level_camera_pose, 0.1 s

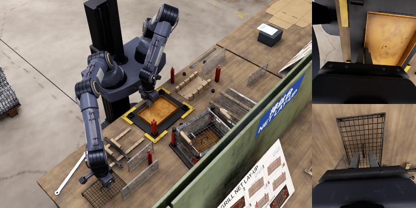R -279 1372 737, 0 100 0, -69 0 72, 26. L -88 1399 1244, 0 100 0, 72 0 -70, 3. Base. Camera 1430, -3 75 66, 100 4 0
R430843434500600500431500572026 L478850561500600500572500430003 B500500500

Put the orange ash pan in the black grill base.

R430845434500600500431500572026 L478850561500600500571499430000
